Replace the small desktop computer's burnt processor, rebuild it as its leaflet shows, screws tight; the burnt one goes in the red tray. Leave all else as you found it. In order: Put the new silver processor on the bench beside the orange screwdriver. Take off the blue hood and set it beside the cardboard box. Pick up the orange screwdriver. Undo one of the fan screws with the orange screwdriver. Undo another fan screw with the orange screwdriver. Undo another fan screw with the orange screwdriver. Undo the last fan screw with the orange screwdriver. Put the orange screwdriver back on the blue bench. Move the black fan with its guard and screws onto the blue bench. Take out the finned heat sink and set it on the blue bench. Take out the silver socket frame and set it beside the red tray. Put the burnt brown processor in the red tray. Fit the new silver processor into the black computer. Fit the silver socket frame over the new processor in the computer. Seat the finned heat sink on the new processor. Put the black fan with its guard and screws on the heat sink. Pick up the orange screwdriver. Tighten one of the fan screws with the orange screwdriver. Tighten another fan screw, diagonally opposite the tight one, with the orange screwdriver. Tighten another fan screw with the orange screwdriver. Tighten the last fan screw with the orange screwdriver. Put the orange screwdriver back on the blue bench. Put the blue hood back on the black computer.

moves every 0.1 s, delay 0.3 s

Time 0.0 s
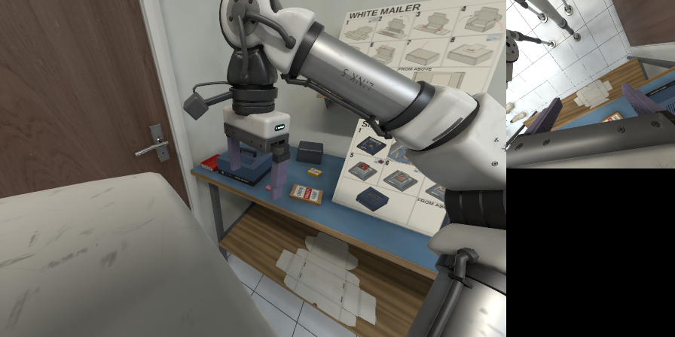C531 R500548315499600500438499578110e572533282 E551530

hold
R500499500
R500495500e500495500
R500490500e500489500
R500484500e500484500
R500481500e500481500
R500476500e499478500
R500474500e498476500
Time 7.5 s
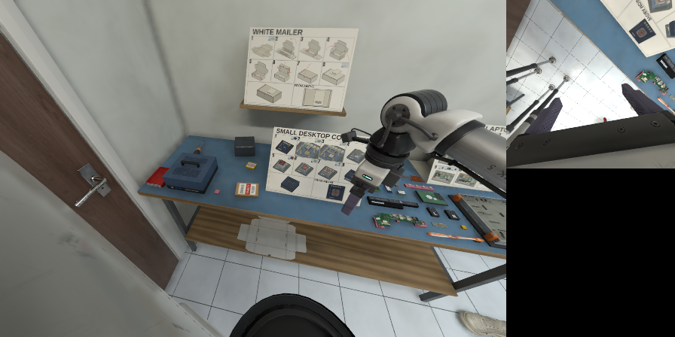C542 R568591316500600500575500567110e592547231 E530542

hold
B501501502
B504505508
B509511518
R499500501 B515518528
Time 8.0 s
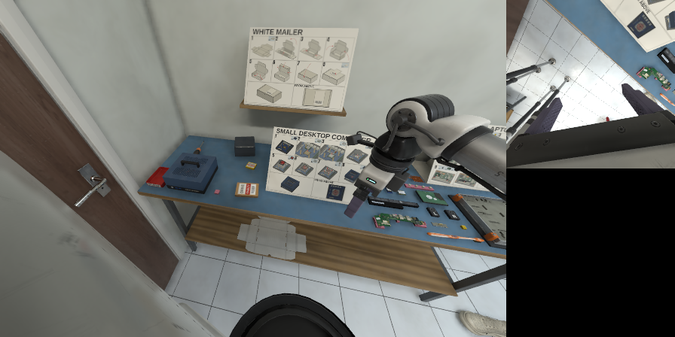C542 R570592315500600500576500564110e592548229 E530542

B520524538
B524530546
B528535554
B530539560
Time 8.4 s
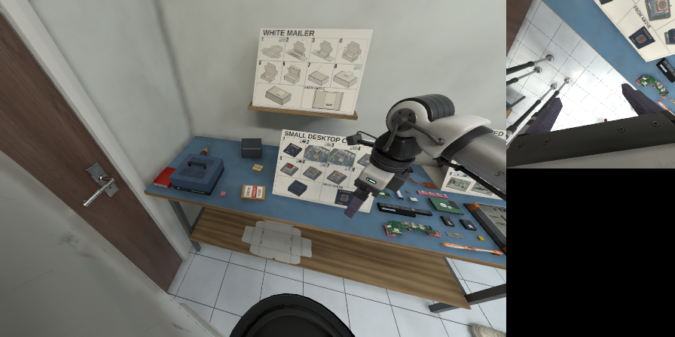C542 R570592315500600500576500565110e591548229 E530542

B532542565
B534544568
B535545569
B534545570
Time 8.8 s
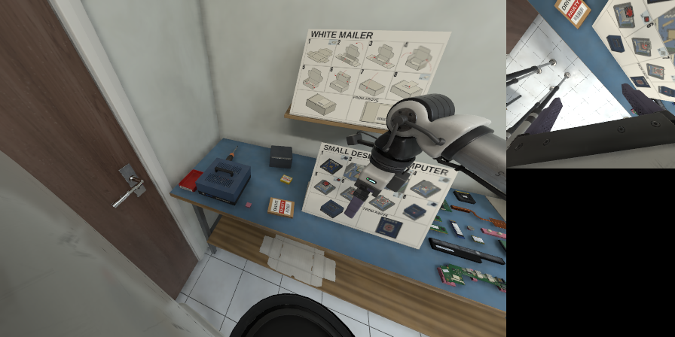C542 R570592315500600500576500565110e591548229 E530542

B533544568
B532542565
B530539560
B527535555
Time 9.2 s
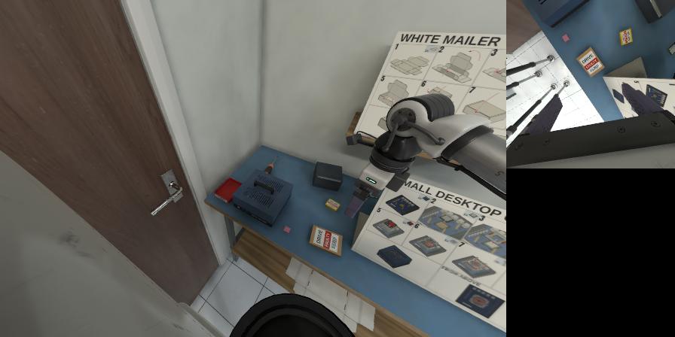C542 R570592315500600500576500565110e591547229 E530542

B524530547
B520524539
B515518529
B510512519
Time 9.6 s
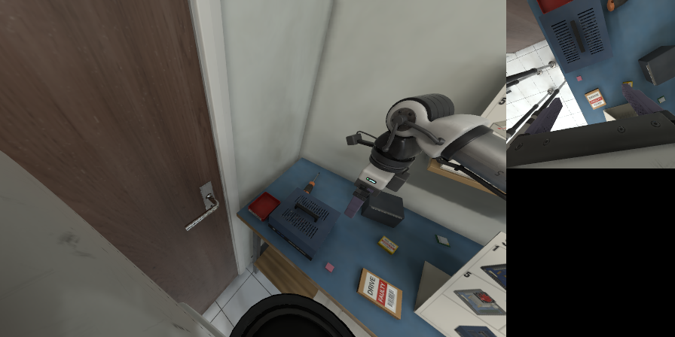C542 R570592315500600500576500565110e592547229 E530542

B505506509
hold
hold
hold
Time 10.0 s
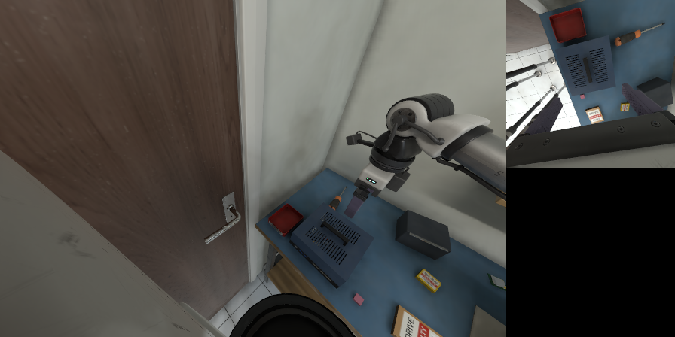C542 R570592315500600500576500565110e592547229 E530542

hold
hold
hold
hold
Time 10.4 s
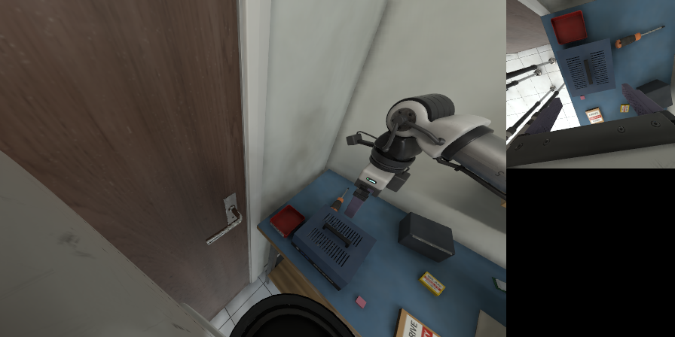C542 R570592315500600500576500565110e592548229 E530542

E495500
E475501
E443504
E408506
E382508
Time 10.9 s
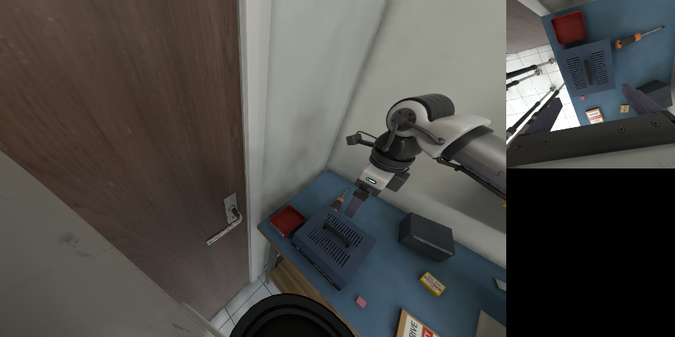C542 R570592315500600500576500565110e592548229 E530542

E371508
E378508
E401506
E436504
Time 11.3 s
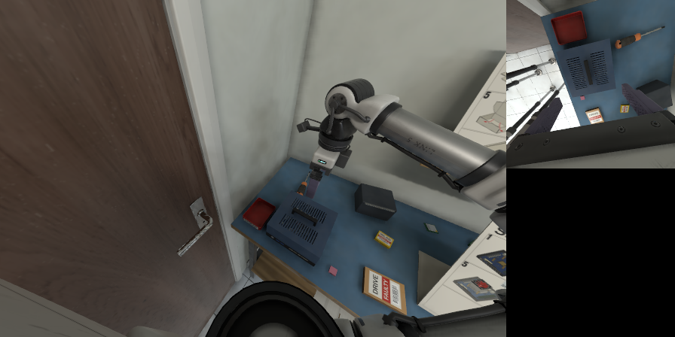C543 R540591332500600500553500585110e587547257 E512543

hold
hold
hold
hold
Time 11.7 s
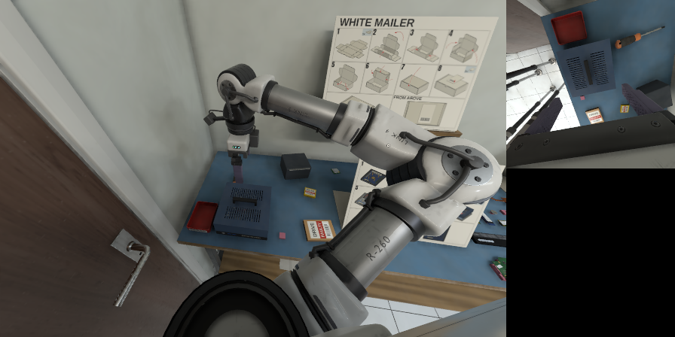C545 R490591339500600500510500599110e565547292 E486545

hold
hold
R506504502500505501495
R512509504500512503485
R521516506501520506500
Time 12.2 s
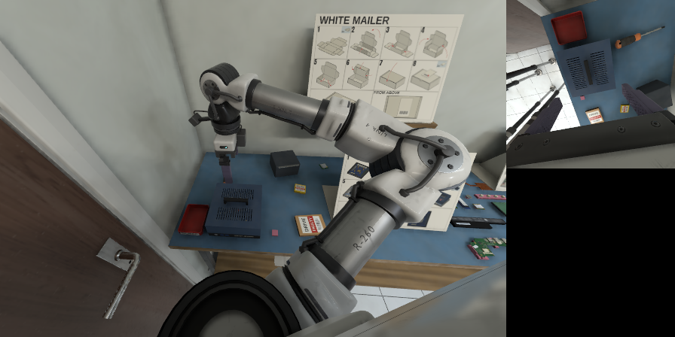C545 R485591339500600500506500600110e562546295 E484545

R527521508502527507474
R532524510503531508500
R534524511504532508481
R535525511505532507500
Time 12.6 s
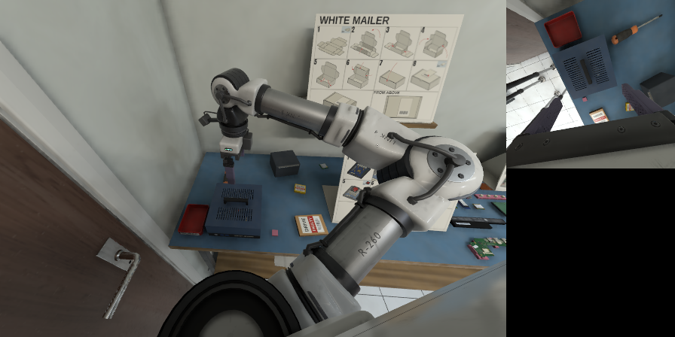C545 R489594340496600501522500598106e566549291 E484545

R535524511506533506489
R535524511507533506500
R536524512508533505489
R537524514508533504500
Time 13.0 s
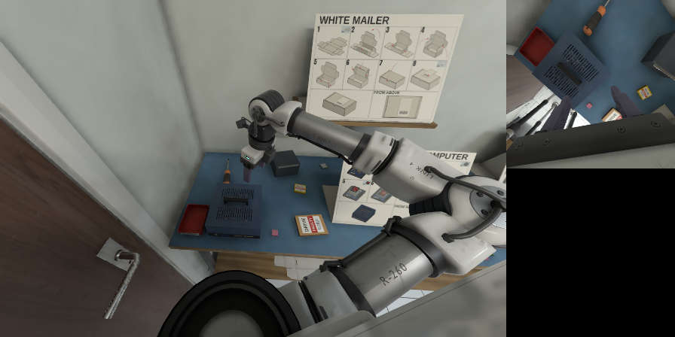C545 R503604345487599510563500578073e576556277 E484545

R537523515509533503489
R537521517509532502500
R537520518509531501497
R537518521510528500500
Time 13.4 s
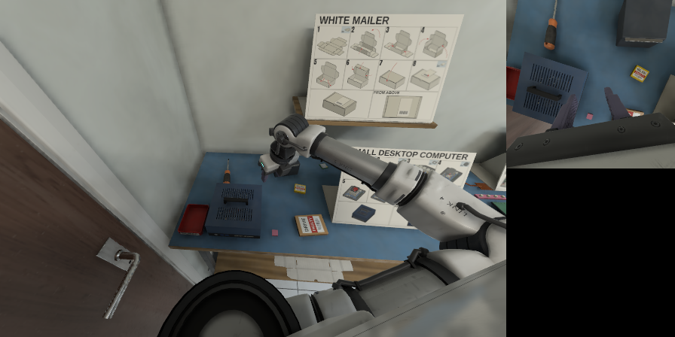C545 R518615350489596526592500540050e581561264 E484545

R536517523510524500500
R536515526510520499500
R536515528510518498500
R535513531510517496500
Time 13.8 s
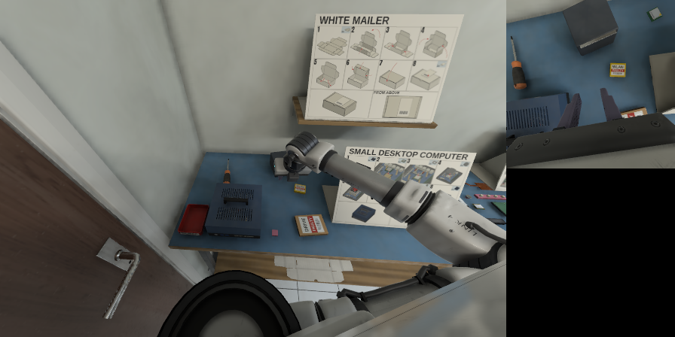C545 R534623357502591541600500496036e583564259 E484545

R535511532510517496500
R535510533510517496500
R535510533509517495500
R534510533509517494500
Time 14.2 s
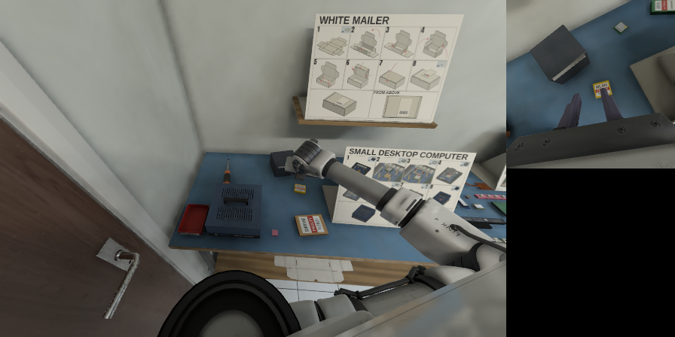C545 R549630368516585551595500469036e583570261 E484545

R534510532509517494500
R534510532508517494500
R534510531507517493500
R530509527506516494500
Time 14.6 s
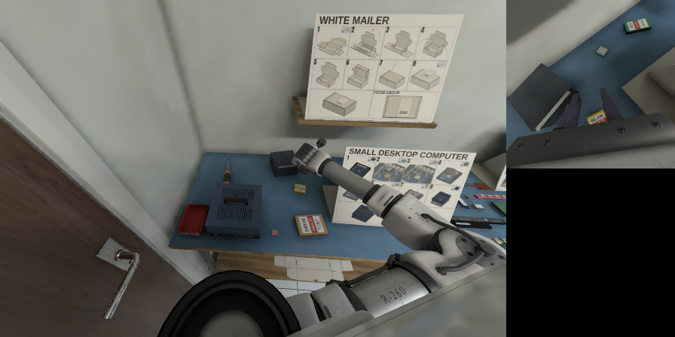C545 R564634382534576555585500447036e582577269 E484545

R525509523503515496500
R521509519500514501500
R517510515496514505500
R515509513495513507500
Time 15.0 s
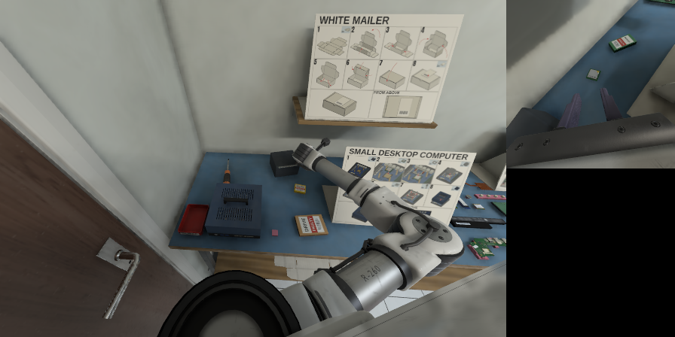C545 R577639394553567551570500428036e577583281 E484545

R513509513495513507500
R513510512496513507500
R512510512496513507500
R512509512497512508500
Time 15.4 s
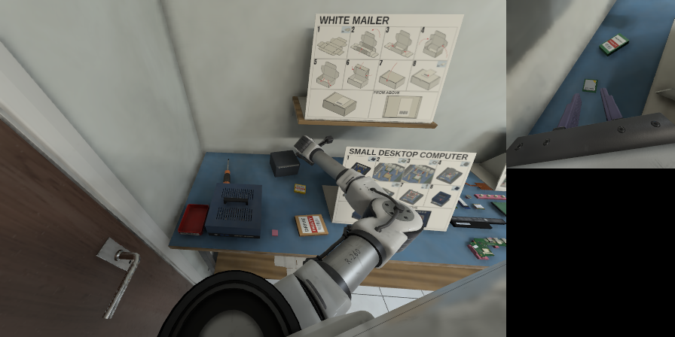C545 R586643401559572538554500416036e571587292 E484545

R511509512497512508500
R510509510497511507500
R508508508498509506500
R505504505
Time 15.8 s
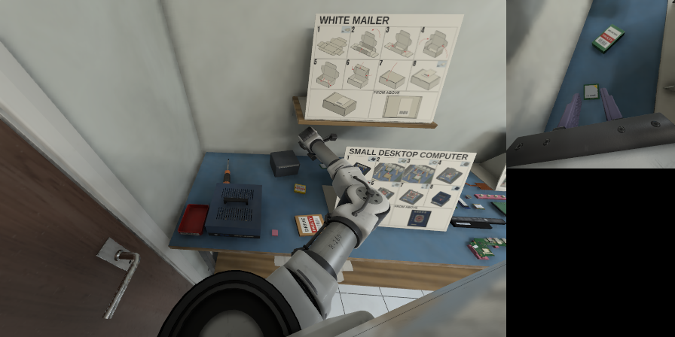C545 R591647406556580523537500407036e563589303 E484545

R502501502500502501500
hold
hold
hold
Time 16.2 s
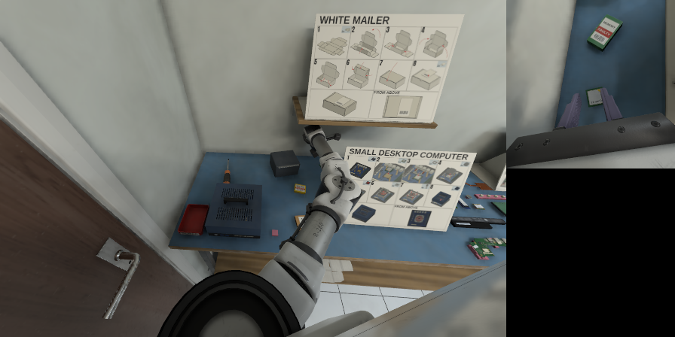C545 R595650409551585513525500403036e553590313 E484545

R501504497
R502508495
R503510495
R501509498
R500506499
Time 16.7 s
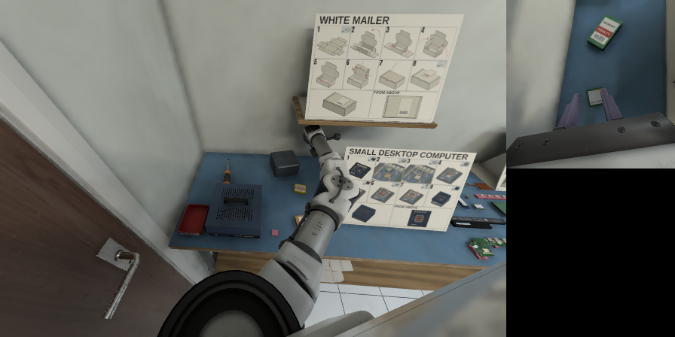C545 R595651409551585513524500403036e553590313 E484545

R500503500
hold
hold
hold
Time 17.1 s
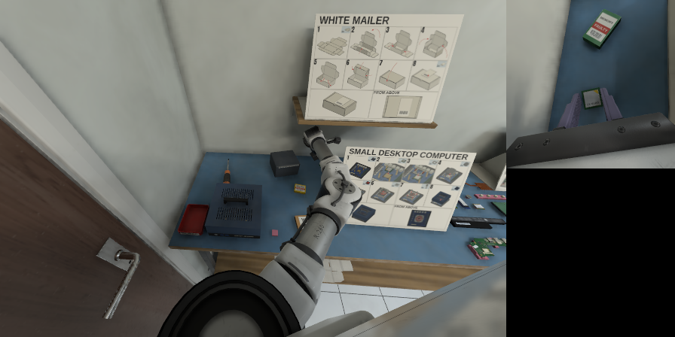C545 R595654408551585513524500403036e554592311 E484545

R500501500
R500503500
R500505500
R499505500
R500504500
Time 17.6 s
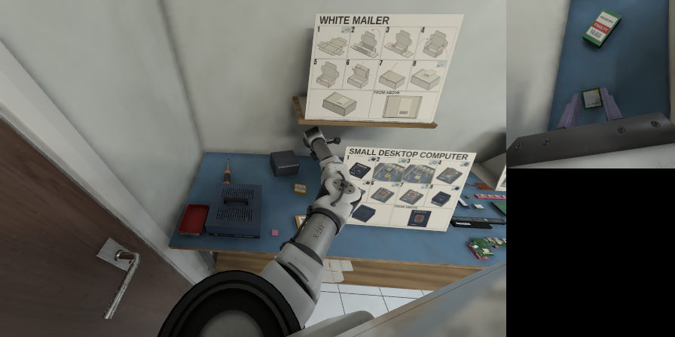C545 R596655408551585513524500403036e554592312 E484545

R500504500
R500504500
R500500500
hold
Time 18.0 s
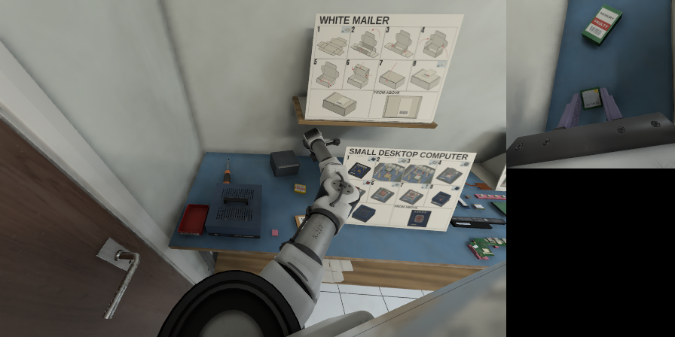C545 R596657408551585513524500403036e554593312 E484545

hold
hold
hold
hold
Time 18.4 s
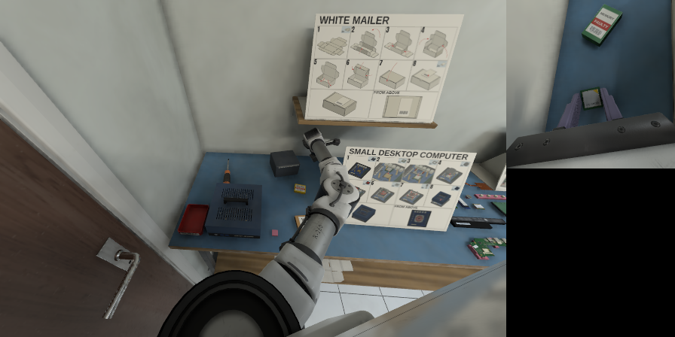C545 R596656408551585513524500403036e554593312 E484545

R500500500500500500464
R500501500
hold
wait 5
R500494500
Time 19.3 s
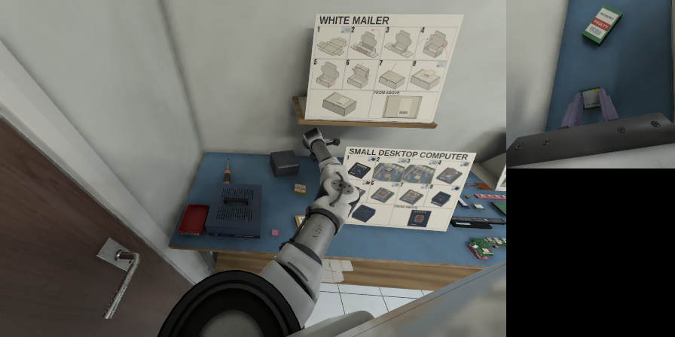C545 R596657408552585513524500403029e554593312 E484545

R499486499
R497481497501498498500
R494481493501495495500
R490484487502492491500
R485485483504489489500
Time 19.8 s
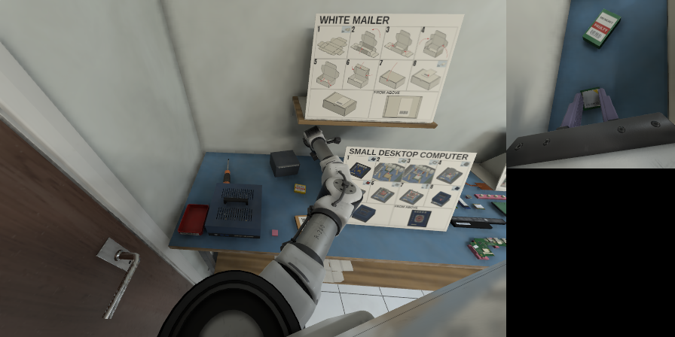C545 R595653407552585513525500403029e555592311 E484545

R482487480505488488500
R480488480505488489500
R479490481504487492500
R477492481502485495500
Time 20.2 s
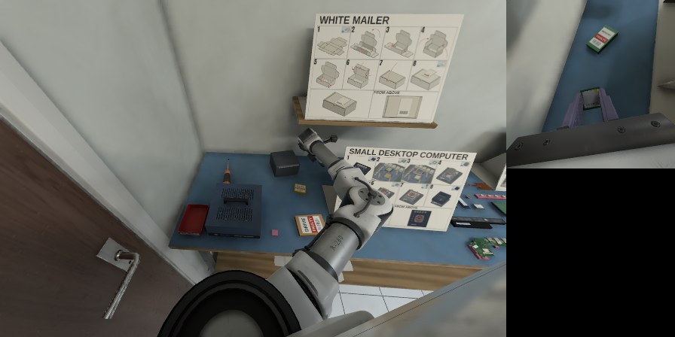C545 R590646402560576524537500407029e565588301 E484545

R472493478499480499500
R466493475497475503500
R462494472496472505500
R460495471495471505500
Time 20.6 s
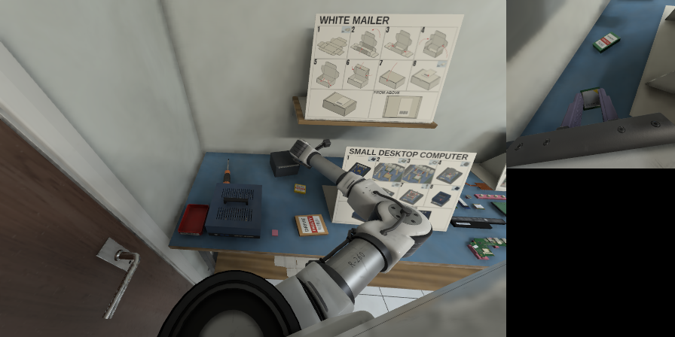C545 R580642393561569540556500417029e574586288 E484545

R459495470494471504500
R458495471493471504500
R457495474493471503500e505480476
R455495479493471502500e502477485
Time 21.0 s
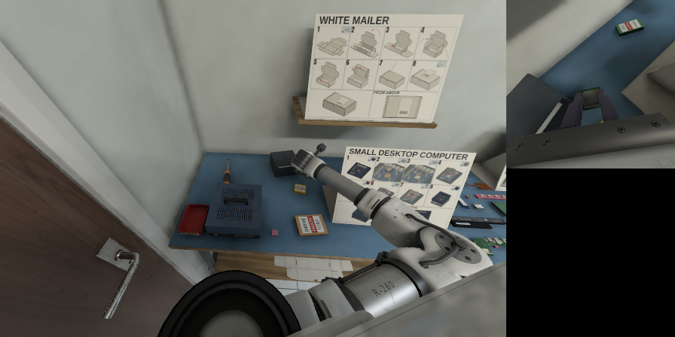C545 R564639382537574556583500445029e581581271 E484545

R452495485493470502500
R448495492493470502500
R445493501494471501500
R442493509495471500500
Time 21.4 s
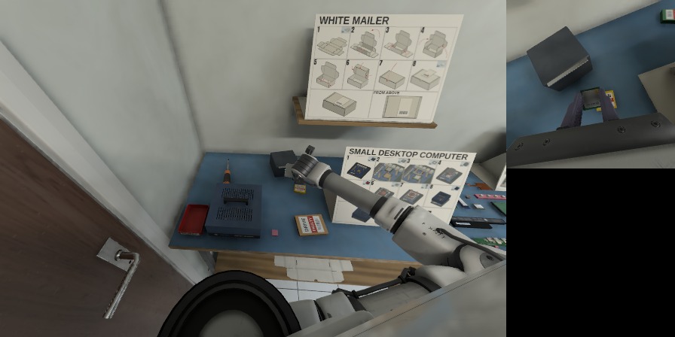C545 R546637371511580558599499483029e584573261 E484545

R443493515496472499500
R445494518496473499500
R447498518496472498500
R449502518496470498500
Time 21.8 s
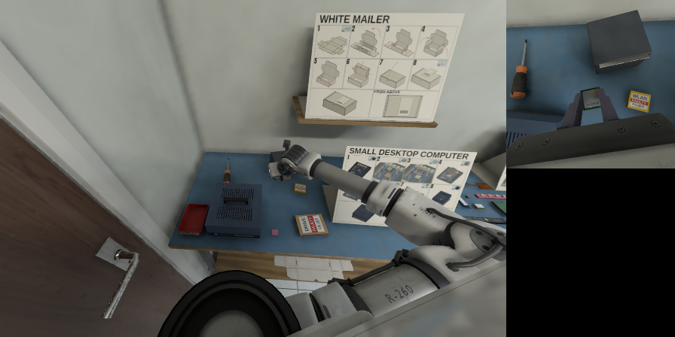C545 R523634372487585551597500525029e581568268 E484545

R457506516498468499500
R466509513500468501500
R474513510501468503500
R478516509502468503500
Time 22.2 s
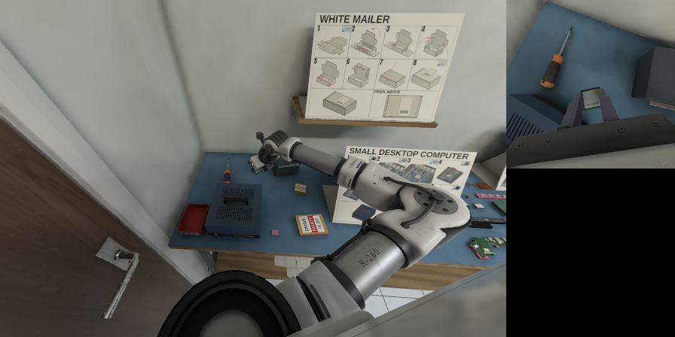C545 R501634380471588537578500562029e574569286 E484545

R482519508502468503500
R484520507501469503500
R488518505501473502500
R491515504501478501500
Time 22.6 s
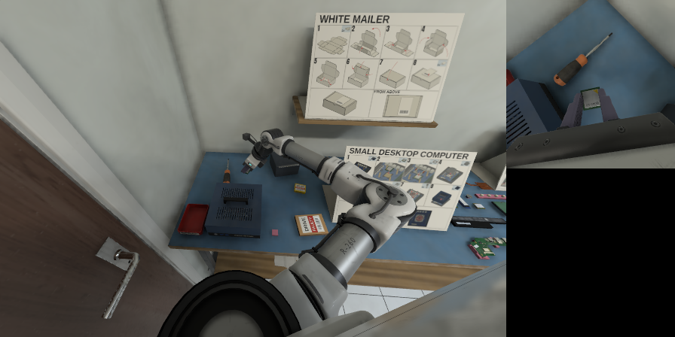C545 R490640384454586521542500591029e568580297 E484545

R495515503501487501500
R497516502
R499517500
R500514500
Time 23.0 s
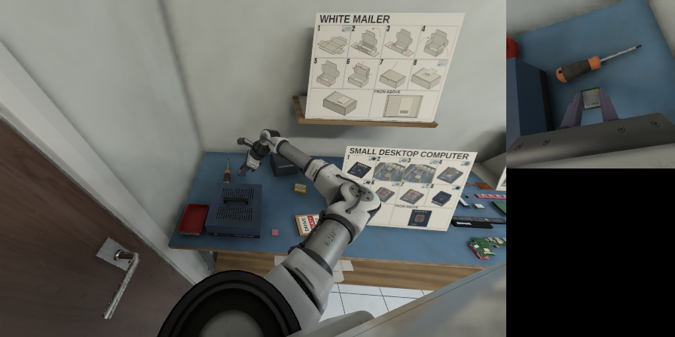C545 R486647386447585504508500600029e561590305 E484545

R500509501
hold
hold
hold
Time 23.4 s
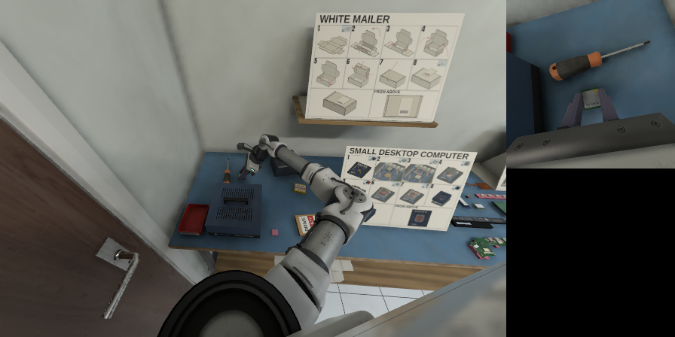C545 R485653387447585503506500600029e559594306 E484545

R501501499
R500502500
R500504500
R500505500
R500505500
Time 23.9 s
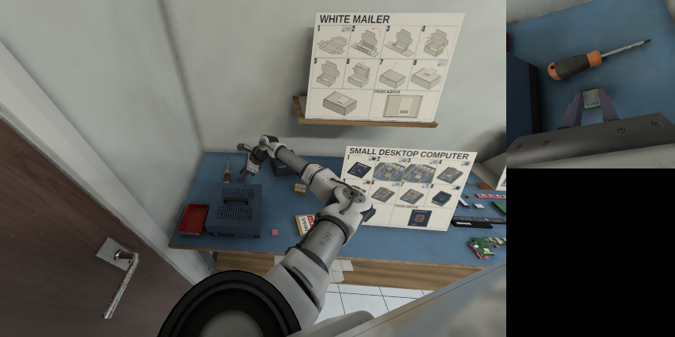C545 R485654387447585504506500600029e559594306 E484545

R500504500
R500500500
hold
hold
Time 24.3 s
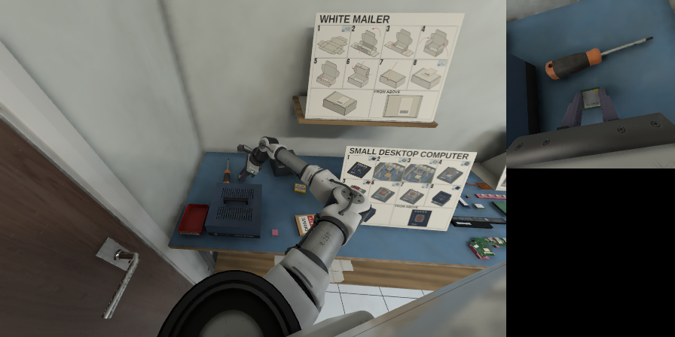C545 R485656387447585503506500600029e559595306 E484545

hold
hold
hold
R500500500500500500510
R500500500500499500509
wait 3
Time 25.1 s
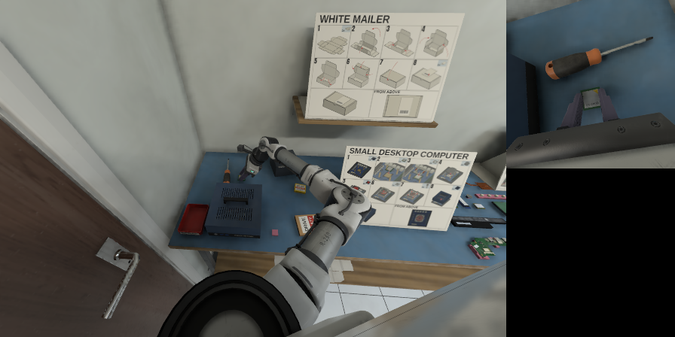C545 R485656387447585503506500600029e559595306 E484545

hold
R500499500
R500492500
R500482500500500499500
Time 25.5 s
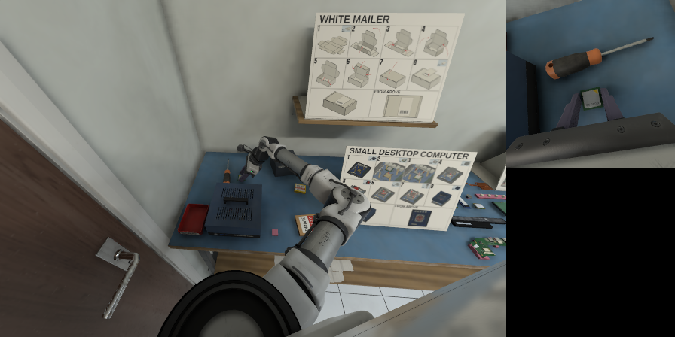C545 R485656387447585503505500600038e559595306 E484545

R500471497500500496500
R500464493499500492500
R501461489499500487500
R500462484499500484500
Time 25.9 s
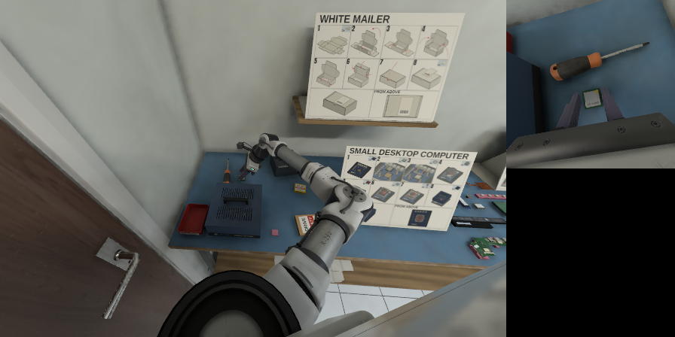C545 R485651387448585503505500600038e559593306 E484545

R500466474499500483500
R500472464499500484500
R501479455499500486500
R500486450499500488500
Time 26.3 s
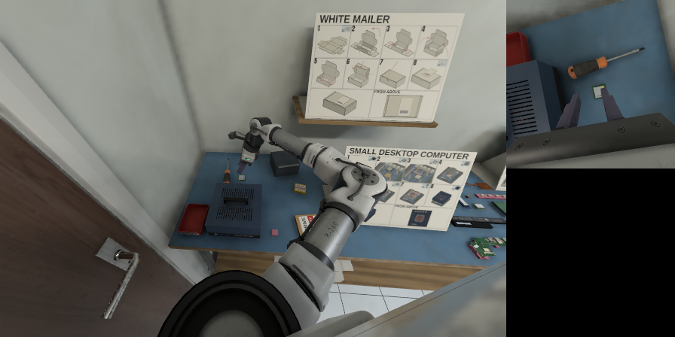C545 R485635381465594502506500600038e559578308 E484545

R499490447499500489500
R499492446499500490503
R500493448499500491500
R500493452499500491500
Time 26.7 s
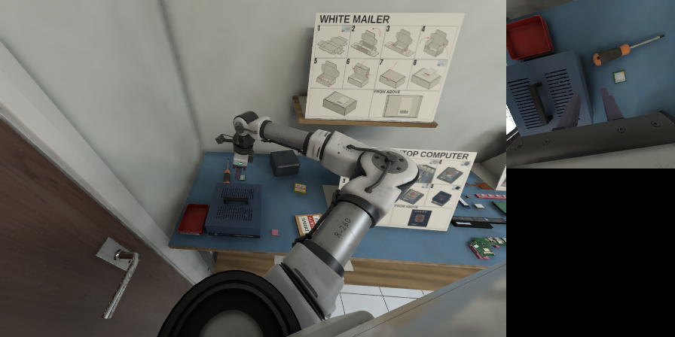C545 R485627362484599501506500600038e561562303 E484545

R499495463499500493500e502491493
R499497475499500496500e503507499
R500498488499500498500e504511501
R500499496
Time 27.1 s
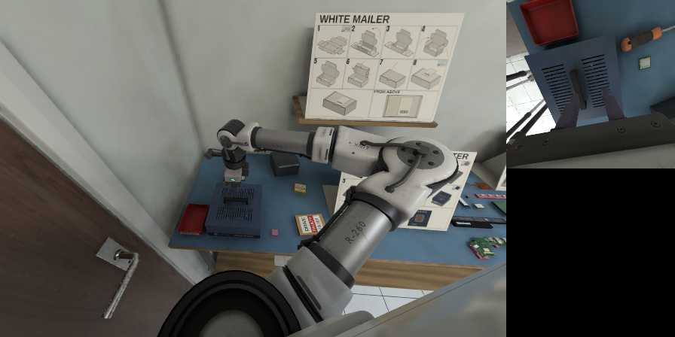C545 R485623341498600501506499600041e563551297 E484545

hold
hold
hold
R500507500
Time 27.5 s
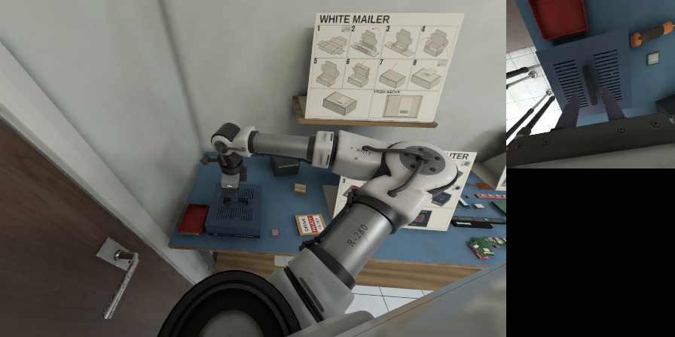C545 R485623337500600500506500600041e564553296 E484545

R500514500
R500518500
R500518500
R500516500
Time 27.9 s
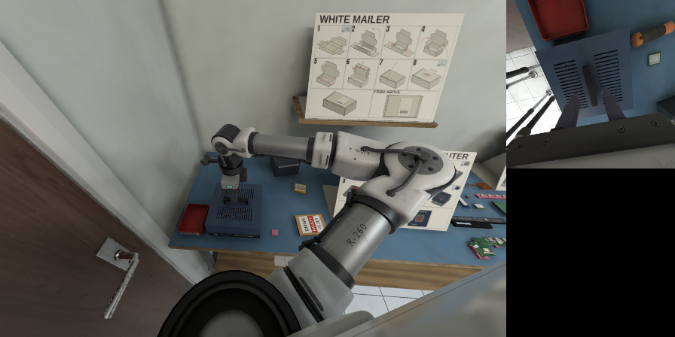C545 R485625337500600500506500600041e564554296 E484545

R500514500
R499512500
R499511500
R500507500
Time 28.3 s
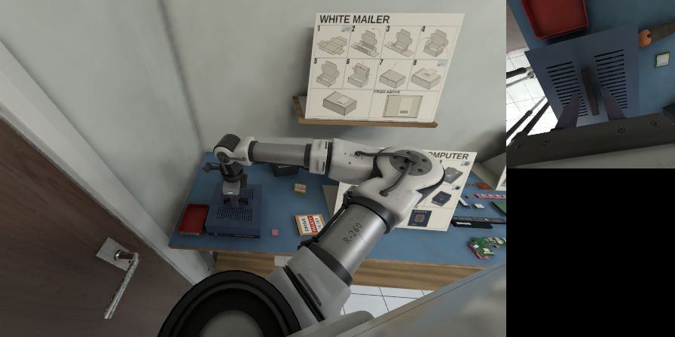C545 R485632337500600500506500600041e564557298 E484545

hold
hold
R500500500500500500460
hold
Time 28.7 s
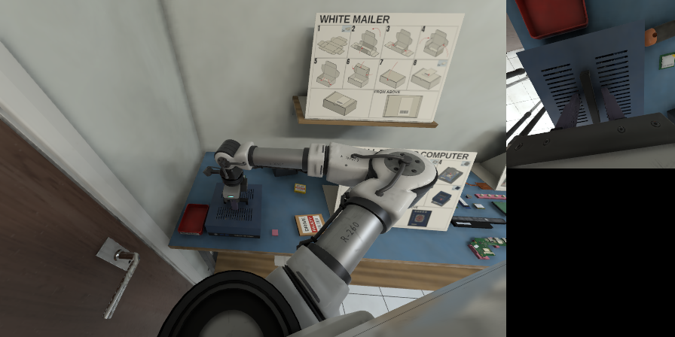C545 R484636337500600500506500600041e564559299 E484545

hold
hold
hold
hold
hold
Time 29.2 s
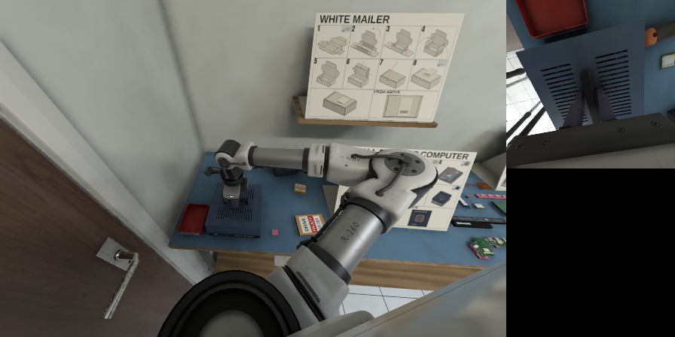C545 R485636337500600500506500600017e564559299 E484545

hold
R500491499
R500481499
R500466499
R502457499
R514458499500499500500
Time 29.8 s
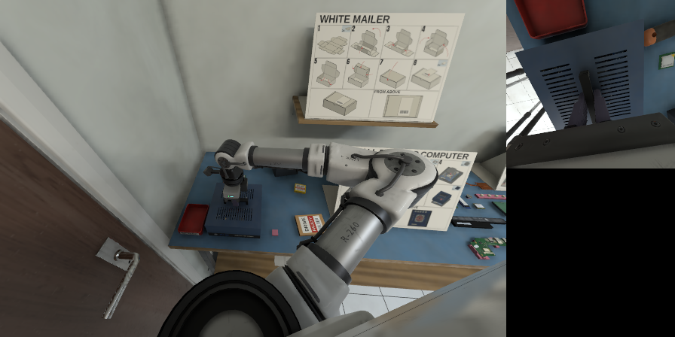C545 R485635337500600500506500600013e564559298 E484545

R527467498500497500500
R540485497500497500500
R548502496499497500500
R551512496499496500500
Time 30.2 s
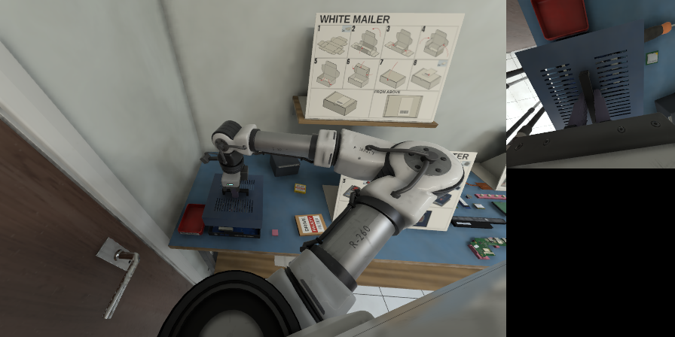C545 R487619336500600500505500600013e565552294 E484545

R551513496500496500500
R551513496500496499500
R552513496500497499500
R551513496500497500500
